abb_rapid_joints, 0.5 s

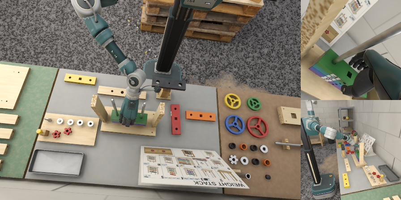R joints 78 53 -107 99 33 -52 70, 590 -238 135, 4 -17 -99, 100 2 3, 58, tips 15 10 124, 21 83 126, 4 83 125, -12 84 122, -27 85 110. Torso joints 760. Base. Camera 791 -202 933, -35 7 -93, -8 99 10
MoveAbsJ [77.9,53.1,-107.3,98.5,32.6,-51.9,69.6], vmax, fine, tool0;
g_MoveTo 57.7;
Set_thumb [15.1,10.3,124.3];
Set_index [20.8,82.8,125.7];
Set_middle [4.1,83.1,125.0];
Set_ring [-12.3,83.7,122.1];
Set_little [-27.2,85.1,109.6];
Set_torso [760.4];
Set_base [0.0,0.0,0.0];

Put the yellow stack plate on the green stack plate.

MoveAbsJ [84.5,65.2,-107.2,118.7,34.6,-61.3,69.0], vmax, fine, tool0;
g_MoveTo 57.4;
Set_thumb [15.1,10.5,124.3];
Set_index [20.8,83.7,125.7];
Set_middle [4.1,83.2,124.9];
Set_ring [-12.3,83.5,122.1];
Set_little [-27.2,86.1,109.6];
